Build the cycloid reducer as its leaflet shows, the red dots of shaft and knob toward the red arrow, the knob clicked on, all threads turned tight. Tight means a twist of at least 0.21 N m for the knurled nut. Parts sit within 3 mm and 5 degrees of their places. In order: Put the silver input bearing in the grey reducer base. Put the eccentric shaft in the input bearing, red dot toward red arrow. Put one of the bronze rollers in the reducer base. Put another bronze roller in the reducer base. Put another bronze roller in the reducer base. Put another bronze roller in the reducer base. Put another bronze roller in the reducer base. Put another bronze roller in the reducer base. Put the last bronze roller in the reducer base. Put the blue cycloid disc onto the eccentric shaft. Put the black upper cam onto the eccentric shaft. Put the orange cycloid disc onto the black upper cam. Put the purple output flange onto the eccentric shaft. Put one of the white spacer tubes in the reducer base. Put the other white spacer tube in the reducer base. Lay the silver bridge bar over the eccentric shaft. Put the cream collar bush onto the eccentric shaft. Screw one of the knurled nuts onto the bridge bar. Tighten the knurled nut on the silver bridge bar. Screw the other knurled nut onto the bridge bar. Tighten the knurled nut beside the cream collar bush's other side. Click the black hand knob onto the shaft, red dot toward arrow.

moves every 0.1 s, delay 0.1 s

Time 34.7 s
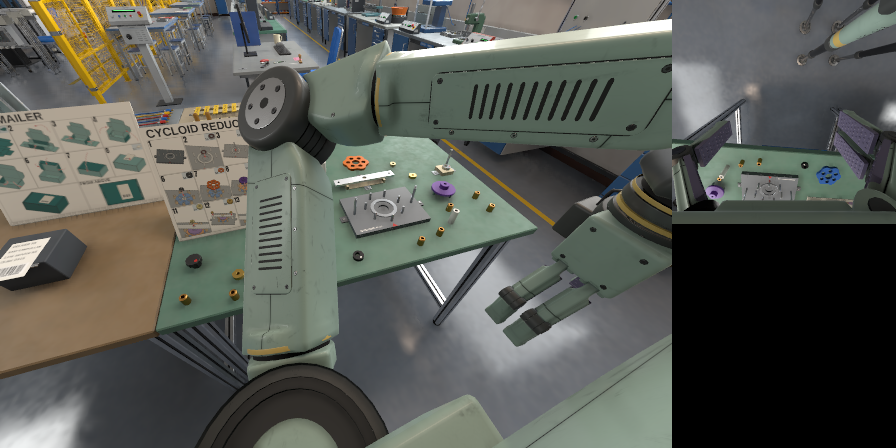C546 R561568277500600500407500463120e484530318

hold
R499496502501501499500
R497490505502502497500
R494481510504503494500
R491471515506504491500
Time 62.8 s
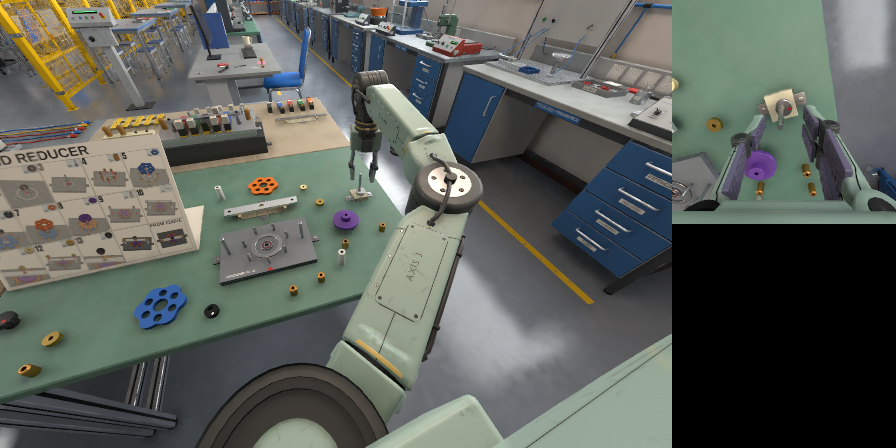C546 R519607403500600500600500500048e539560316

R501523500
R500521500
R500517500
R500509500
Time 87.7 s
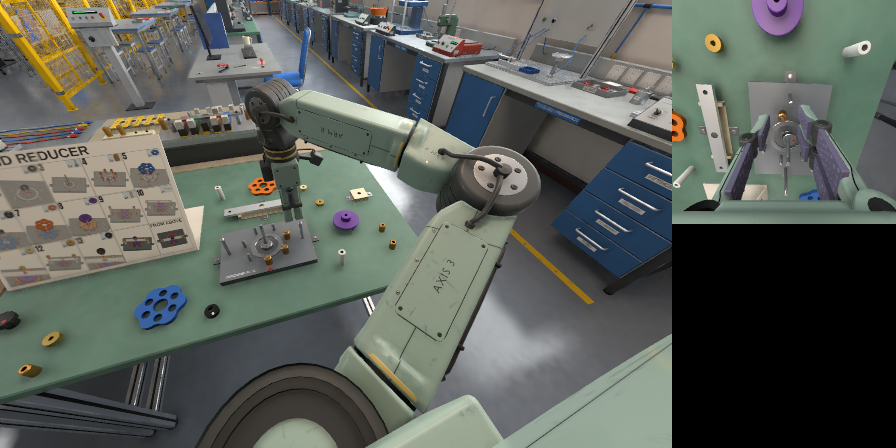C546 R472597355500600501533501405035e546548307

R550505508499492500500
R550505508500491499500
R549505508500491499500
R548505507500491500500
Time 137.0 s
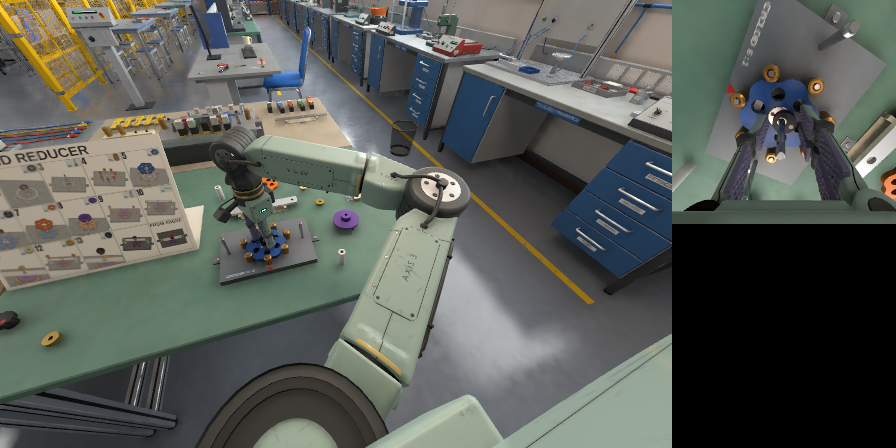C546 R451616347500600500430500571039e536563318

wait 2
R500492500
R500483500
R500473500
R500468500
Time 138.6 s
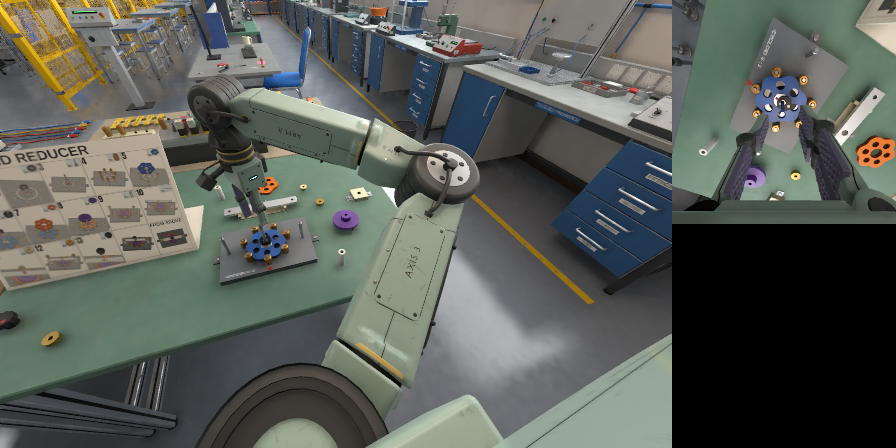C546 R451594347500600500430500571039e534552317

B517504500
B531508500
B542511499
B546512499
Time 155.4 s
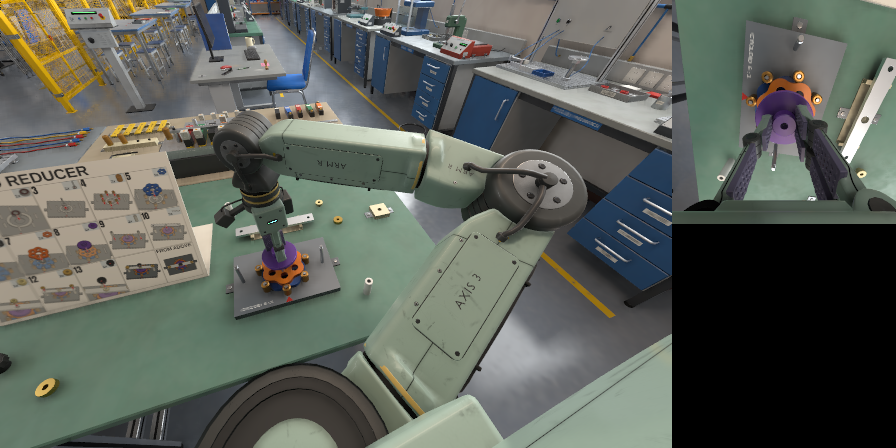C546 R466602326500600500454500589028e552545300

R500515500
R500510500
R500505500
hold
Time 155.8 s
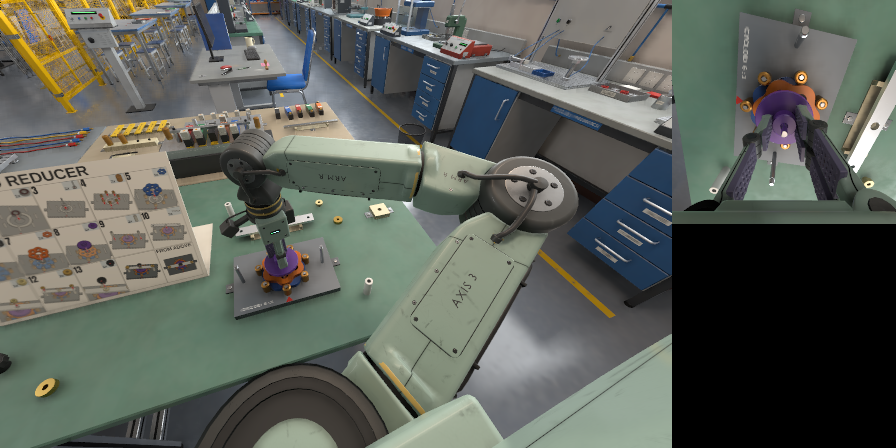C546 R466607326500600500454500589028e552548301

R500499500
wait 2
R501502500
R500505500
R500505500
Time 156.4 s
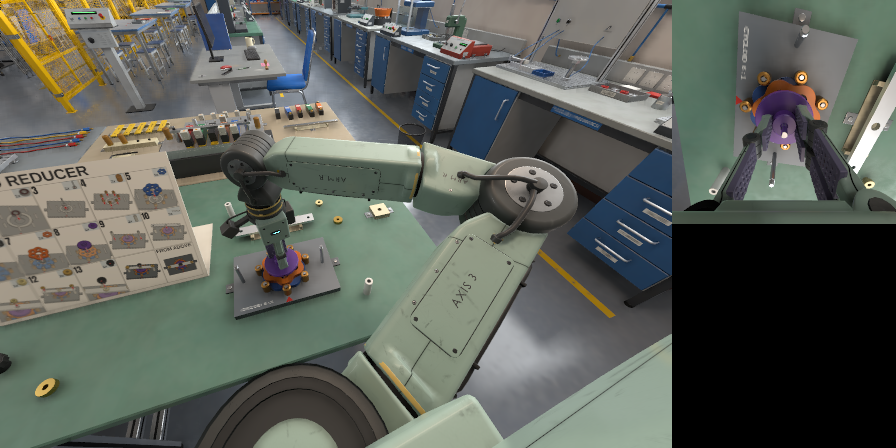C546 R466608326500600500454500589028e553549301

R500505500
hold
hold
hold
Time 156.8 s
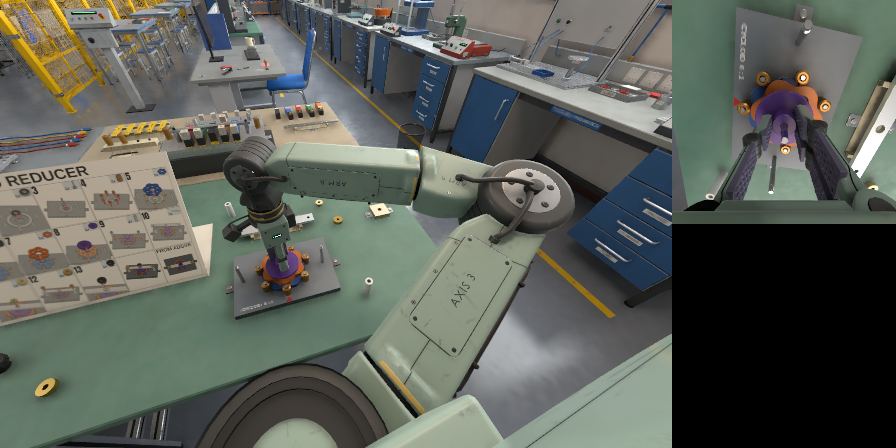C546 R466610326500600500454500589028e553550301

R500502500
R500504500500500500511
hold
hold
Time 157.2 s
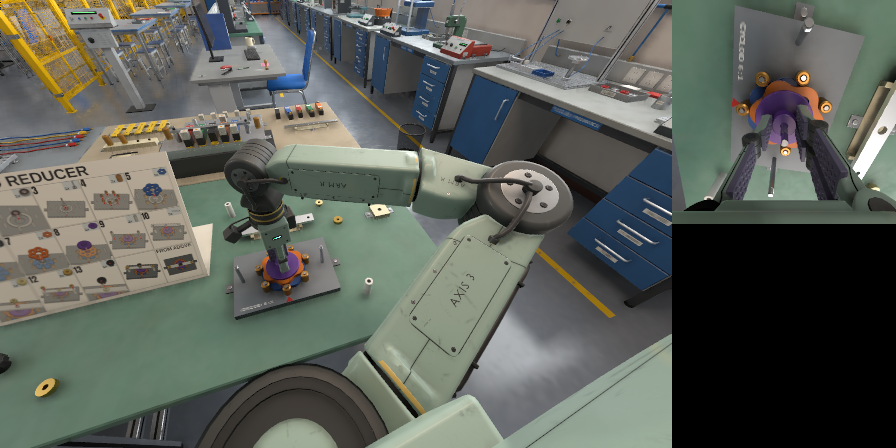C546 R466611326500600500454500589032e553550301

R500500500
hold
hold
R500489500
R501477500500500500496
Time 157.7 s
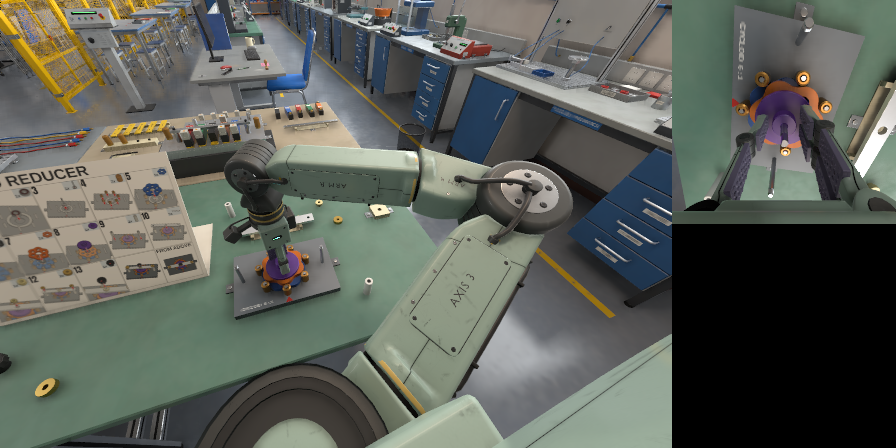C546 R466611326500600500454500589039e553550301

R503465499
R509458498
R525466494
R541481490
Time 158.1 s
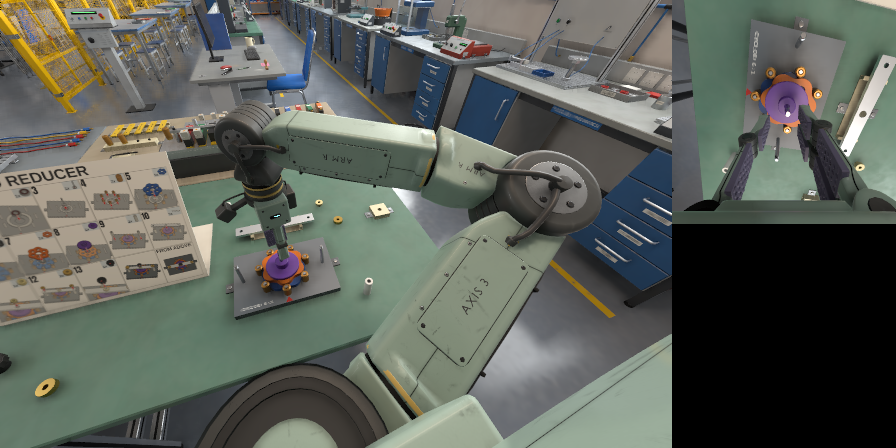C546 R469595325500600501454499589035e554545298

R550490488
R551494488
R552496488e528507450
R551500488e523501446
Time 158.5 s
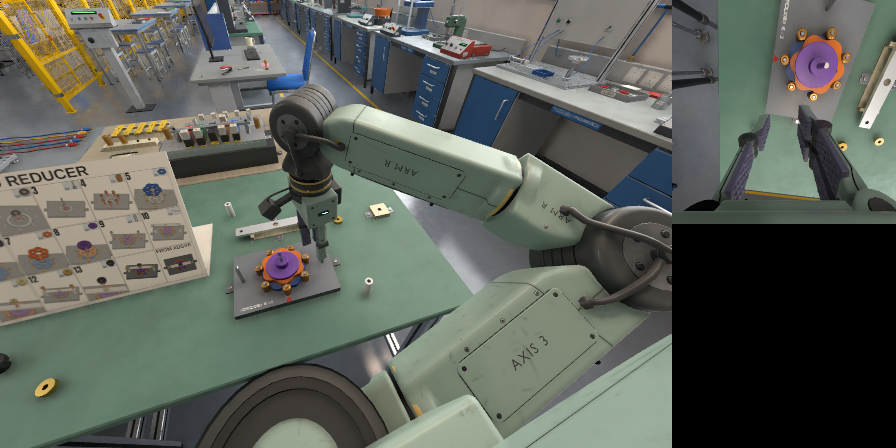C546 R490590320499600501454499589035e567549281

R551507488e519500442
R547515489e515504446
R537525492e511512461
R523530495
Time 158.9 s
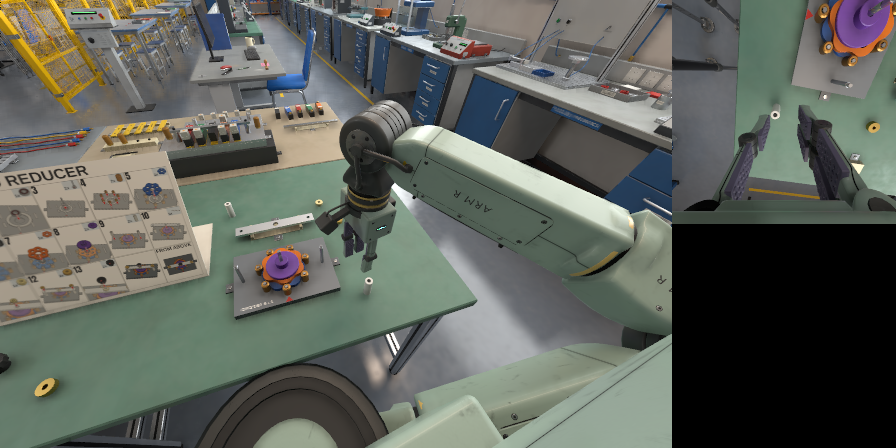C546 R512595315499600501454499589035e576550256

R511527498
R504519499
R501510499
hold
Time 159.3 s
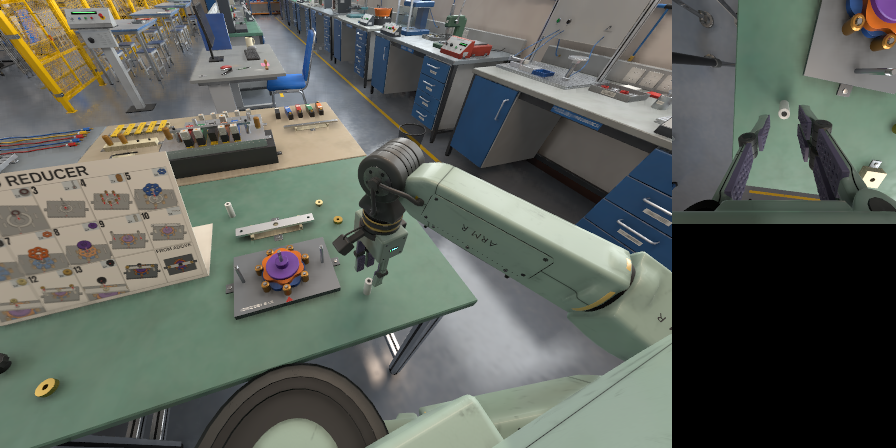C546 R516605314500600500454500589035e579557250

hold
R500506500
R499514501
R499518501
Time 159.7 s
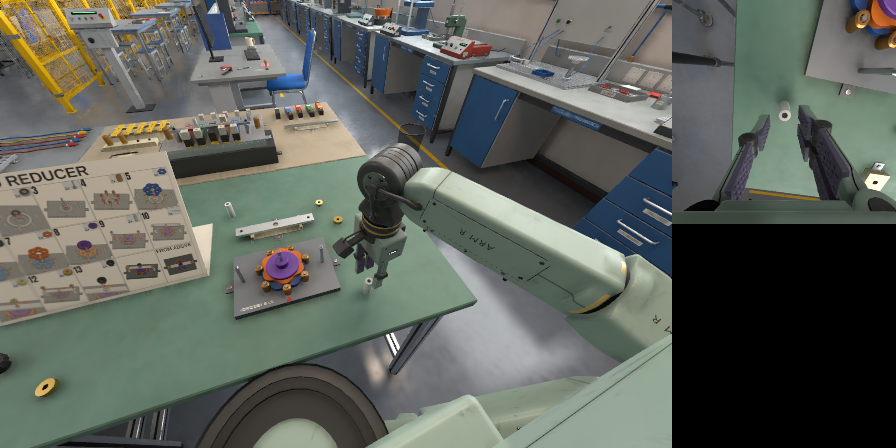C546 R516607314500600500454500589035e579558250

R500519500500500500473
R500516499
R500512500
R500506500
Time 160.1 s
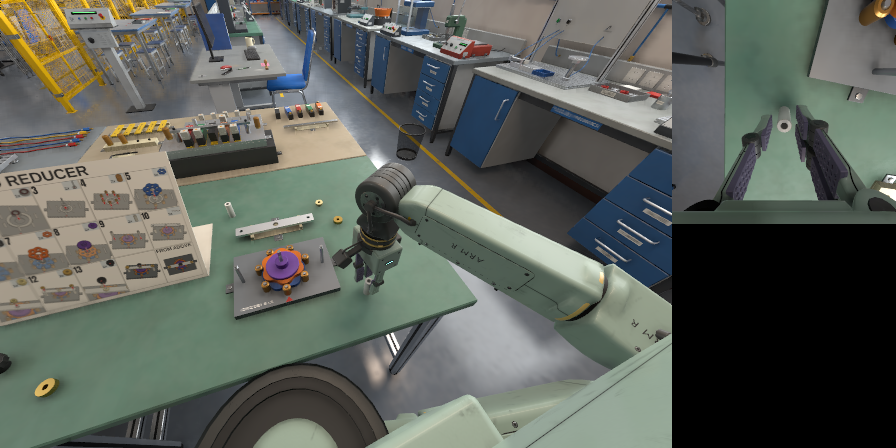C546 R516615314500600500454500589026e579562250

hold
R500500500
hold
hold
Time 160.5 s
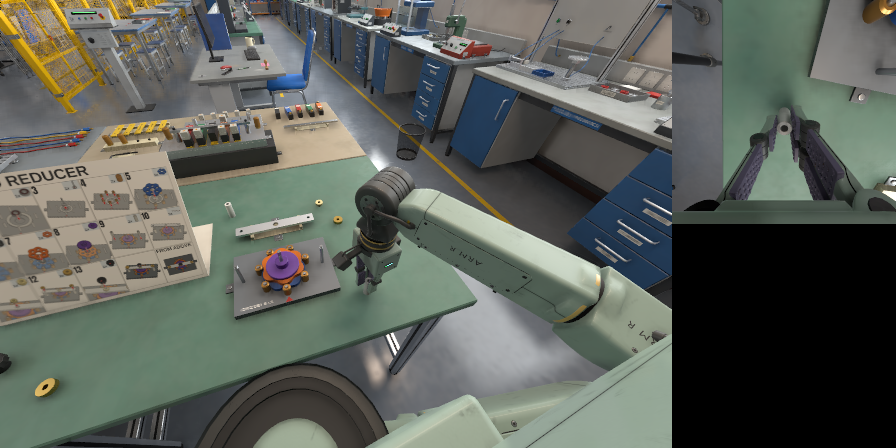C546 R516616314500600500454500589016e579563250

hold
R499491501
R497480502
R491470506
